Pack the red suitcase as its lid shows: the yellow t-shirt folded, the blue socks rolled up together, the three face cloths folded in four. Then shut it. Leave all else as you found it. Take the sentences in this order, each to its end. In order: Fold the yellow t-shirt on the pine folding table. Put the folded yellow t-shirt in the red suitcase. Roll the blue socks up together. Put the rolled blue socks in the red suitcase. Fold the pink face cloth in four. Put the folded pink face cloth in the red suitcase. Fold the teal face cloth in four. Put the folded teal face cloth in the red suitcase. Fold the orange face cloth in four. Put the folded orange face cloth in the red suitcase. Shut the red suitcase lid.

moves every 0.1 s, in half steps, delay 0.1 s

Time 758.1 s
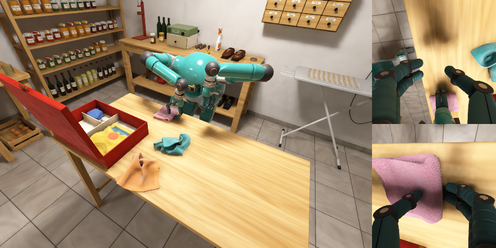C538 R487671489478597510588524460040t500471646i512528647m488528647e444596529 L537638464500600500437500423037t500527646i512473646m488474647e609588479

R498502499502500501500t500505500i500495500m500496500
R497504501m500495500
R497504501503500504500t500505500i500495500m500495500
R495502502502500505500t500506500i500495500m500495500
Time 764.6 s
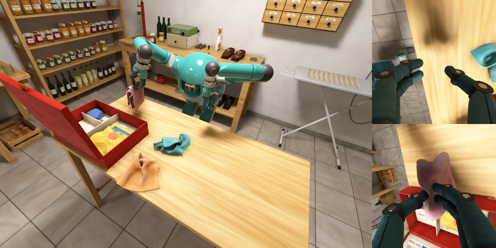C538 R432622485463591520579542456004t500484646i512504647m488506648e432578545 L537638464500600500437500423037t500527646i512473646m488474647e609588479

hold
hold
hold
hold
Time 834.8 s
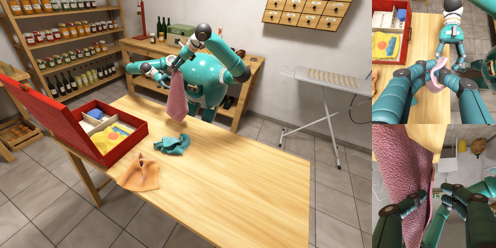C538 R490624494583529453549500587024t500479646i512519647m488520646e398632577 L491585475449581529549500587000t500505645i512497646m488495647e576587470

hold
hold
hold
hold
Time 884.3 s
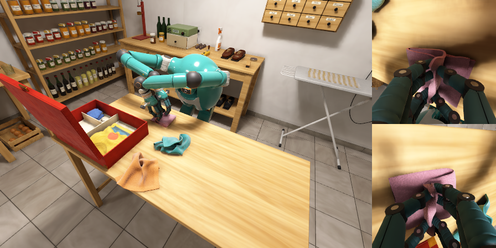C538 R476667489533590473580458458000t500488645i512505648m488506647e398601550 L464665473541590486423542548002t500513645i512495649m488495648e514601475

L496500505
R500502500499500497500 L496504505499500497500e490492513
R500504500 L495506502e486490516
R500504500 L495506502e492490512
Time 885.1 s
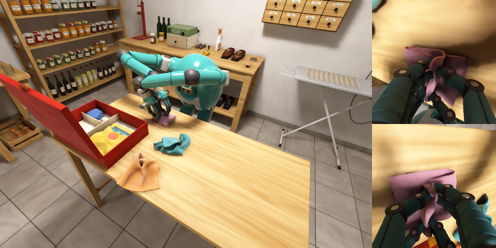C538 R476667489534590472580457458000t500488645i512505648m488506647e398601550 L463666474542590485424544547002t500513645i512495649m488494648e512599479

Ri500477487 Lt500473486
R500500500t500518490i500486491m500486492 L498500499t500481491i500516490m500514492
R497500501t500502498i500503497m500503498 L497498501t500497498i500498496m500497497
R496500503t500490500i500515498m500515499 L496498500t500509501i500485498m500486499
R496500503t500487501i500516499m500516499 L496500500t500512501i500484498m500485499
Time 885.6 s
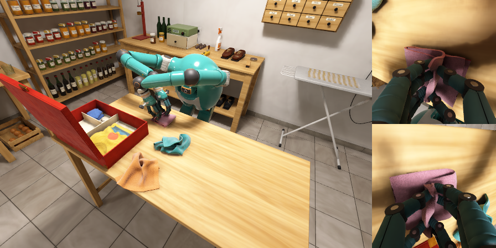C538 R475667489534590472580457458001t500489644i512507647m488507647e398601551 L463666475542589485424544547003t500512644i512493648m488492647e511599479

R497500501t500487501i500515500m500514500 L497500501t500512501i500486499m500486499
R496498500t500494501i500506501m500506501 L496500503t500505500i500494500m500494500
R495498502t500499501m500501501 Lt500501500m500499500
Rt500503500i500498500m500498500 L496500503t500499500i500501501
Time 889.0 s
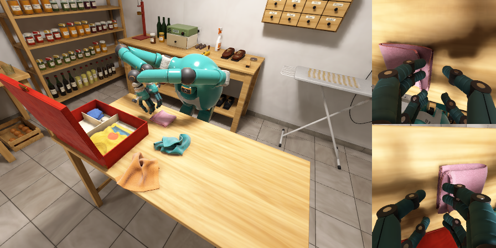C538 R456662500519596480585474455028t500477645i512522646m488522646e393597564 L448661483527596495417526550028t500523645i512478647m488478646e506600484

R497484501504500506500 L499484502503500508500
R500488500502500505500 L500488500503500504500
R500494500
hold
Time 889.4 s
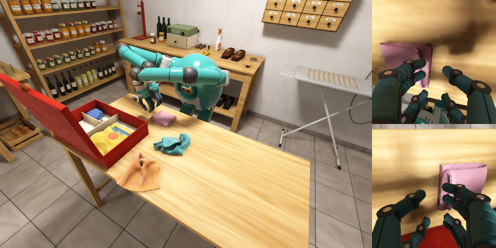C538 R456659500515597482586479454028t500477645i512522646m488522646e394595563 L447658483523597497416521550028t500523645i512478647m488478646e509598482

hold
R503498499t500495500i500505500m500505500 L510486493503496504500
R503496499t500490500i500510500m500510500 L521470488504492506500
R505494498502500501500 L532458479507490510500
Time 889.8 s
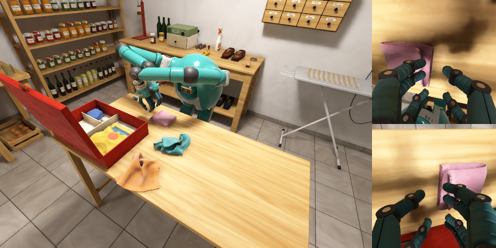C538 R456659500515597482586478454033t500474645i512525646m488525646e394594562 L449656482521598499415519549028t500523645i512478647m488478646e510598481

R508492497 L537454477506490511500
R508494497 L540456475506488511500
R506496496 L540462475507486510500
R504498495 L540470475506482507500
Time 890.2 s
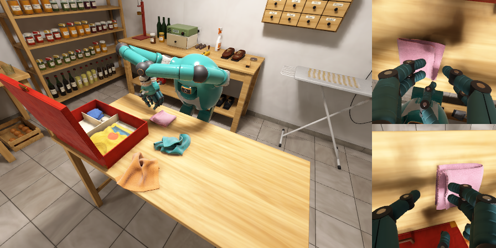C538 R457658500514597483586479454048t500467645i512532646m488532646e395593561 L457646477513599504410510542028t500523645i512478647m488478646e522592473

R504498495501500498500 L541474477503478504500
R504500495 L543476478501478503500
R503500495 L543478478501478503500
R503500495503500499500 L545480479501476503500
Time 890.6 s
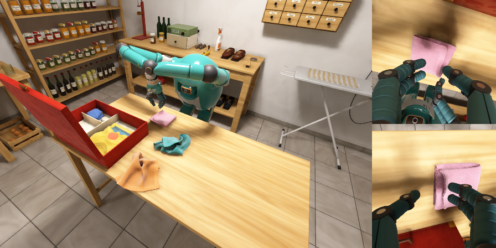C538 R458657498515597483586479454048t500467645i512532646m488532646e396593560 L465641472508599508404506528028t500523645i512478647m488478646e534588468

R503498495e504494495 L547482480501476503500e556482489
R503500493501500498500e504494497 L546484482500476504500
R503498493 L543486483502476505500
R503500495501500498500 L543486483503476504500
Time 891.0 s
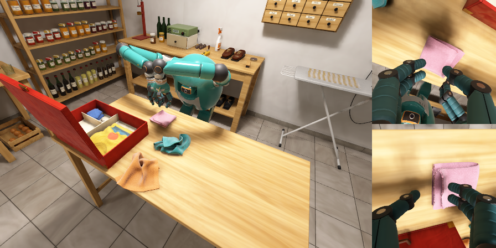C538 R459657497516597484586478453048t500467645i512532646m488532646e397593559 L475637468503600509401502510028t500523645i512478647m488478646e546585465

R503500495 L543488483501476503500
R503500493501500498500 L543488484501476503500
R503498493 L540488485501478503500
R502500492501500498500 L539488487500478500500
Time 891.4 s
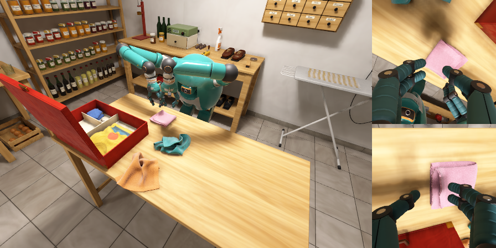C538 R459657496517597485585478453048t500467645i512532646m488532646e397593558 L484634465499599510400500492028t500523645i512478647m488478646e558584463

R502502492 L538488489500476500500
R502502492501500498500 L538490489500476500500
R503500493 L537490491499476497500
R503502493 L536490490499476497500
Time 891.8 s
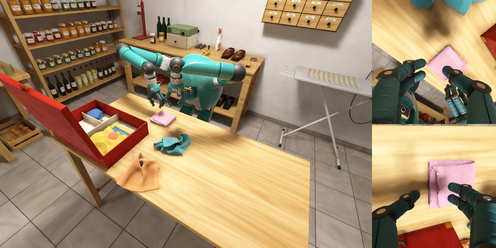C538 R460657494518597485585477453048t500467645i512532646m488532646e397594556 L493632462497599510403499475028t500523645i512478647m488478646e567583463

R502502492501500498500 L535490492500476500500
R502504490 L536492493500476500500e538492509
R502502490 L536492493500476500500
R500502491503500499500 L534490494500476500500
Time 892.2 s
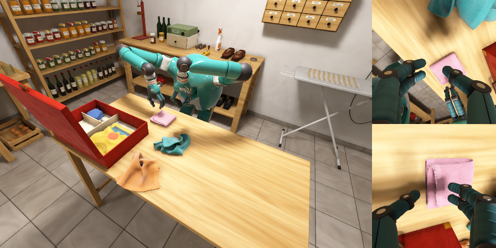C538 R461658492519597486585476453048t500467645i512532646m488532646e398594554 L501630460495600509410499456028t500523645i512478647m488478646e577582465

R500502491 L534492494499476497500
R502504492 L531494495499478497500
R502504492 L531494495500476500500
R502504492501500498500 L531494495500476500500
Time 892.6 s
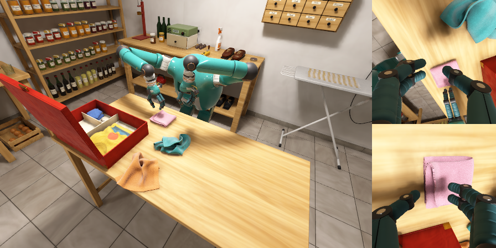C538 R461658490519597487585477453048t500467645i512532646m488532646e399595553 L507629459494600507418500442028t500523645i512478647m488478646e582582466

R502504492 L530496496500476500500
R501504494 L530496496500476500500
R501506494 L529496498501476498500
R501508494501500498500 L527496499501476498500e523512502
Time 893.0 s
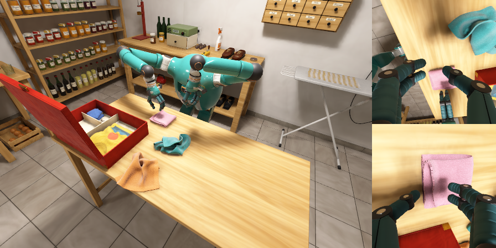C538 R461659489520597487585476453048t500467645i512532646m488532646e399596552 L514627458493600506430499428028t500523645i512478647m488478646e590583468

R501508494 L527496499500478500500
R500508496 L527498499500476500500
R500508496 L524496500500476500500
R500508496502500501500 L520498500501482498500
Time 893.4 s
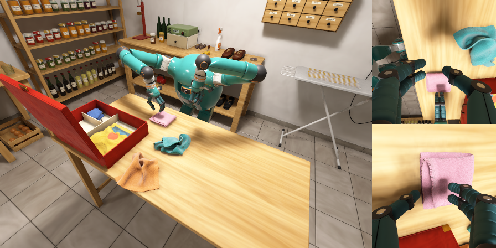C538 R461661488521597488585476453048t500467645i512532646m488532646e399597550 L520627458492600505444500417028t500523645i512478647m488478646e595585469

R499506497 L513500500501488498500
L507500499500492500500
hold
R500500500 L500500500
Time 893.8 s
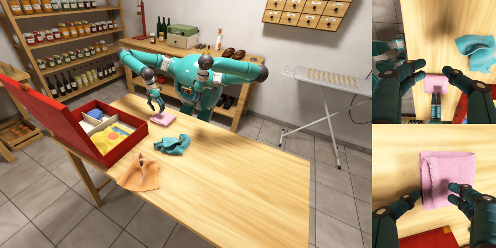C538 R461662487521597489585476452048t500467645i512532646m488532646e400597550 L522627458492600504451500413028t500523645i512478647m488478646e598586470

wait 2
R500504500
R500510500
R500516500
R499518497
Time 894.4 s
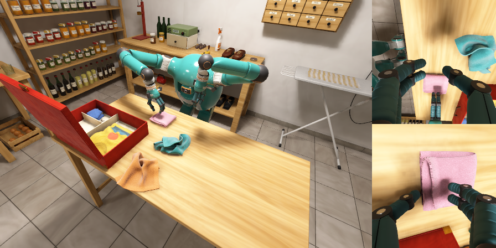C538 R461663487521597489585476452048t500467645i512532646m488532646e400598549 L522627458492600504451500413028t500523645i512478647m488478646e598586470

R499520497
R500520500499502497500e501502498
R500520500e500500500
R501516498e499508497
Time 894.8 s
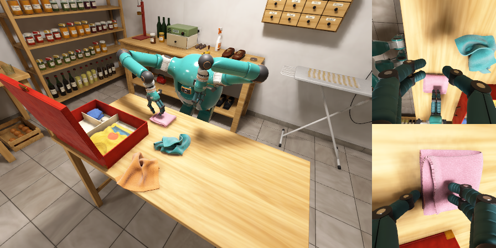C538 R461668487522597488584475452048t500467645i512532646m488532646e399599549 L522627458492600504451500413028t500523645i512478647m488478646e598585470

R500516500e500510496
R500510500
R500506500
hold
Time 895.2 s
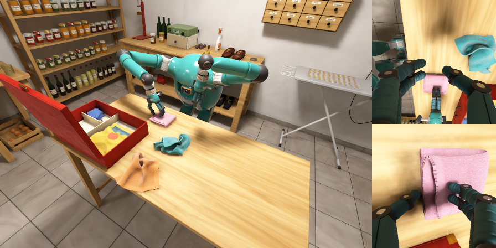C538 R461670487522597488584475452048t500467645i512532646m488532646e399601549 L522627458492600504451500413028t500523645i512478647m488478646e598585470

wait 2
R500500500
R500502500
R500504500
R501504498
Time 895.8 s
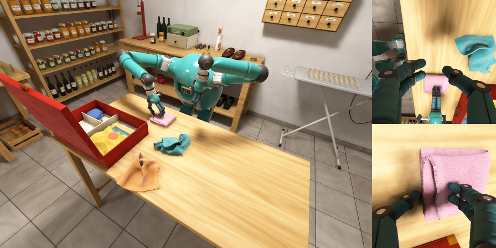C538 R461671487522597488584475452048t500467645i512532646m488532646e399601548 L522627458492600504451500413028t500523645i512478647m488478646e598585470

R501504498
R500504500
R502506501
hold
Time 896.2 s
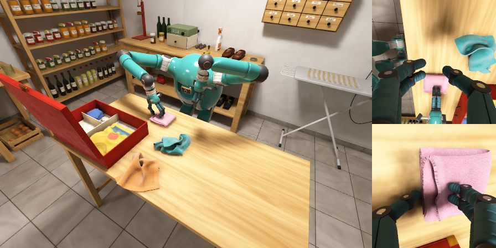C538 R461672487522597488584475452047t500467645i512532646m488532646e399601548 L522627458492600504451500413028t500523645i512478647m488478646e598585470

hold
R500504500500500500500
Ri500500501
Rt500499501
hold
R500504500502500501500m500501501
R503504499503500504500
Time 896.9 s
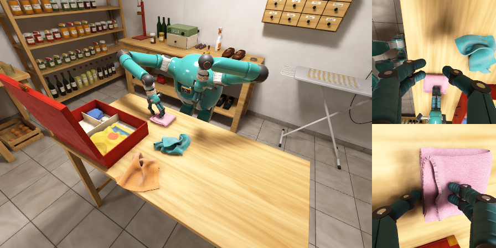C538 R461672487521597488584476452047t500467645i512532647m488532646e399601548 L522627458492600504451500413028t500523645i512478647m488478646e598585470

R503504499502500505500i500501500
R500502500504500506500
R500502500
R500504500
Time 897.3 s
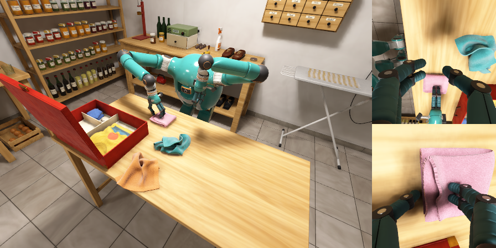C538 R461672487517598490585480451049t500467646i512532647m488532647e401600546 L522627458492600504451500413028t500523645i512478647m488478646e598585470

R500504500
Ri500500499m500500499
hold
Rt500500499
hold
Rt500505500i500496501m500496501
R503502499499500497500m500496500
R505500498498500495500i500496500m500495500
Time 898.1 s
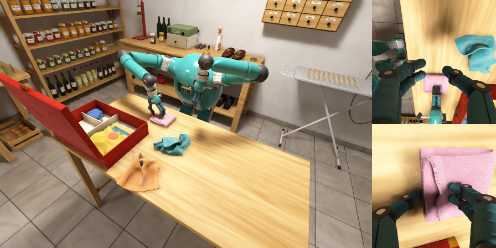C538 R461672487517598490585480451047t500468645i512532646m488532646e401600546 L522627458492600504451500413028t500523645i512478647m488478646e598585470

R504500497496500494500t500505500i500495500m500495500
R504502497496500494500t500505500i500495500m500495500
R505502498497500496500t500505500i500495500m500495500
R505502498497500496500t500505500i500495500m500495500
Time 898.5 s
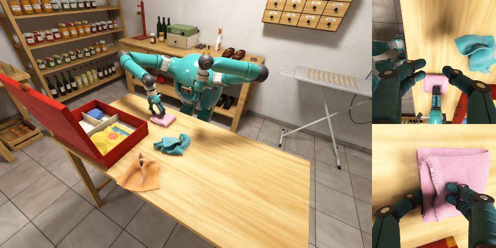C538 R462672486522597488584475452036t500474646i512527647m488527647e400602547 L522627458492600504451500413028t500523645i512478647m488478646e598585470

R505500498496500494500t500505500i500495500m500495500
R504500497496500494500t500505500i500495500m500495500
R504502497498500495500t500505500i500495500m500495500
R506502496498500495500t500505500i500495500m500495500
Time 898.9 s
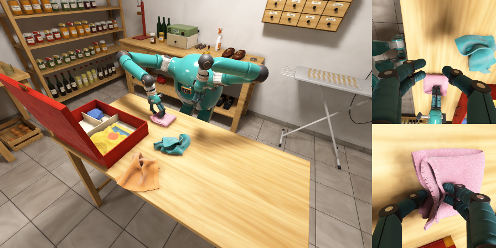C538 R463672485525596485583471453025t500479646i512522647m488522647e399603548 L522627458492600504451500413028t500523645i512478647m488478646e598585470

R506500496496500494500t500506500i500495500m500495500
R505500498496500494500t500506500i500494500m500495500
R504502497498500495500t500506500i500494500m500495500
R504502495498500495500t500502499i500493499m500494499
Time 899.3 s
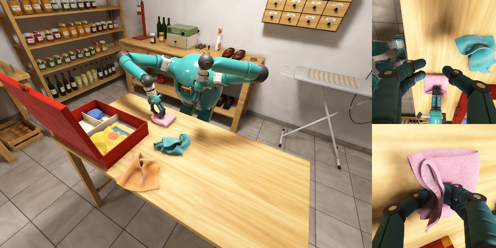C538 R465672485530594483581466453016t500484647i512518647m488518647e398604549 L522627458492600504451500413028t500523645i512478647m488478646e598585470

R506500496496500494500i500492499m500493500
Ri500492499
R501502498i500492499m500493499
R501504498i500492499m500492499
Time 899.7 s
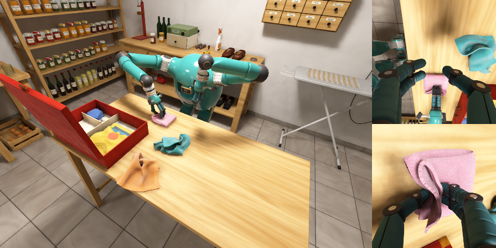C538 R466671484533593481580462454015t500482647i512514648m488515648e397605550 L522627458492600504451500413028t500523645i512478647m488478646e598585470

Rt500504499i500497499m500495499
Rt500510497i500492497m500493497
R500504500500500500500t500516494i500488495m500489495
Rt500520491i500484493m500485493
Rt500519492m500486494
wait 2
R501492498
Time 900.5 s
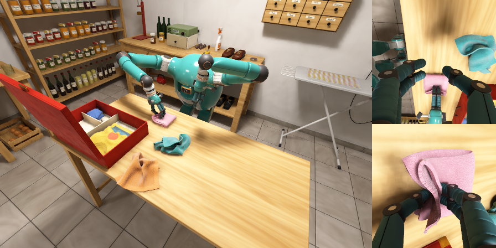C538 R466671484533592481580462454011t500483646i512512648m488512647e397605550 L522627458492600504451500413028t500523645i512478647m488478646e598585470

R503484499501500503500
R506474496502498505500
R509468495504498506500
R511466496503500508500
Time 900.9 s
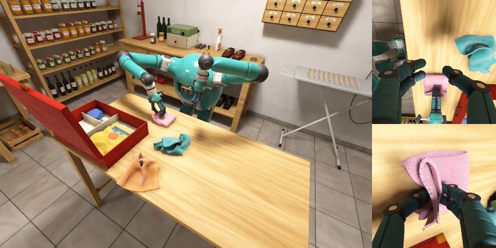C538 R467667484531593483581464454010t500484646i512511647m488511647e398603549 L522627458492600504451500413028t500523645i512478647m488478646e598585470

R511466494504500511500
R512466492504500511500
R517468492504500511500
R517468492503500512500
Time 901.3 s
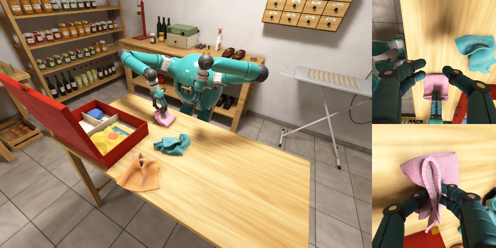C538 R469660482524596485584472453010t500484646i512511647m488511647e402599545 L522627458492600504451500413028t500523645i512478647m488478646e598585470

R517468492503500512500e532468479
R514466493504500511500e533468480
R511466494504500511500
R510468493503500512500
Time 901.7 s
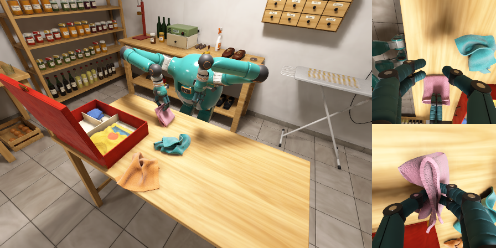C538 R472653481516598488586480452010t500484646i512510647m488511646e409592541 L522627458492600504451500413028t500523645i512478647m488478646e598585470

R510466493501502512500
R510466493501502512500
R507464494500500509500i500487495
R507464494500500509500
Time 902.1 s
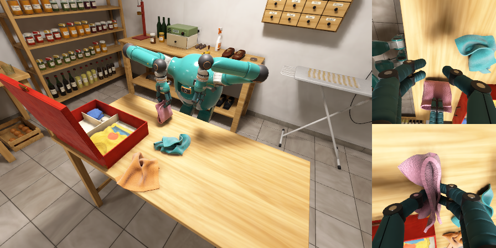C538 R474646479507599489587488452010t500483646i512510647m488510646e415587538 L522627458492600504451500413028t500523645i512478647m488478646e598585470

R505464494501500512500
R503466495501500512500
R502466496499500511500e524474500
R500466496498500508500e518476504
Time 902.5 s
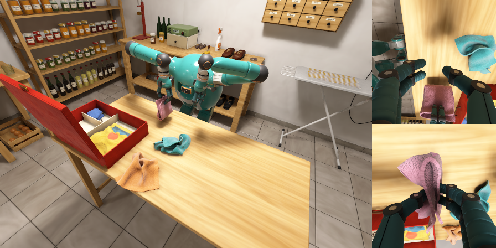C538 R474639478500599489587495451009t500483647i512509646m488510646e420583536 L522627458492600504451500413028t500523645i512478647m488478646e598585470

R497466496497500505500e514480504
R495468497496500505500
R492468498
R490468498498500504500
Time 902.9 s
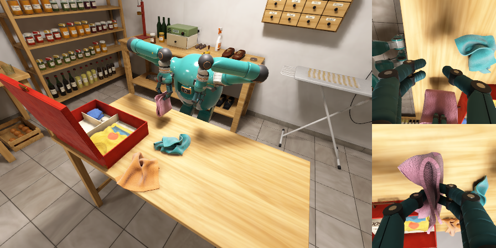C538 R473631477495599487587498451009t500483647i512509646m488510646e423578537 L522627458492600504451500413028t500523645i512478647m488478646e598585470

R486468496497500505500
R485468495496500505500
R485468495496502505500
R482470496496500505500
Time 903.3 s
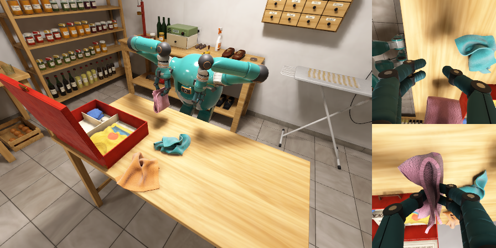C538 R470624476493599485587499451009t500483647i512509646m488510646e424576539 L522627458492600504451500413028t500523645i512478647m488478646e598585470

R481470498496500505500
R481474498
R487482499498500504500
R494492499
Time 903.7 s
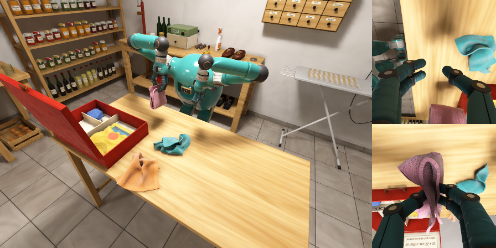C538 R466619476490598482587500451009t500483647i512509646m488510646e423574541 L522627458492600504451500413028t500523645i512478647m488478646e598585470

hold
hold
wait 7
B503498500
B512491500
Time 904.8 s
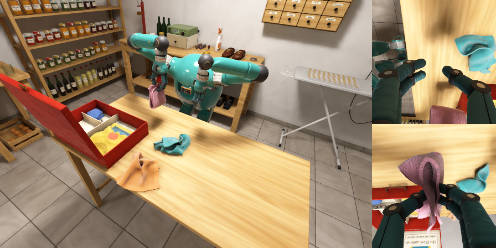C538 R466618476489598482587501451009t500483647i512509646m488510646e423574541 L522627458492600504451500413028t500523645i512478647m488478646e598585470

B524483500
B535476500
R491504496501500498500 B542471499
Re503494504 B544469499
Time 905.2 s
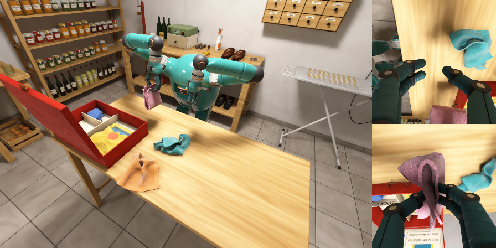C538 R456618471489598482587501451009t500483647i512509646m488510646e414574536 L513626454492600504451499413028t500523645i512478647m488478646e589585465

B541471500
B535475500
B527481500
B515489500
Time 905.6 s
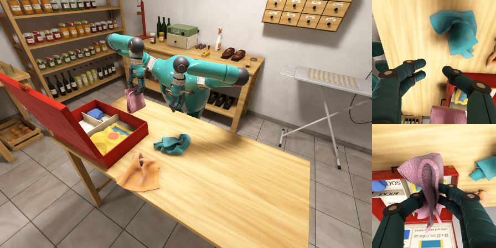C538 R436618462490598482587500451009t500483647i512509646m488510646e394573528 L492627444492600504451500413028t500523645i512478647m488478646e569585456

hold
hold
hold
hold
